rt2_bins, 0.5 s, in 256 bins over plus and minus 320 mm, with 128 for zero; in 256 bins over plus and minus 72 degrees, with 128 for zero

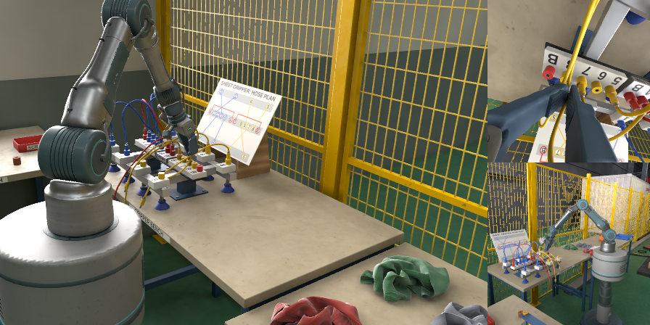R 494 464 1022, 39 12 -91, -22 97 3, 3. Base. Camera -117 -1101 1599, 44 83 -34, 89 -45 4

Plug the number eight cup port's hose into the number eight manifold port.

0 121 132 136 128 131 127 254 128 128 128
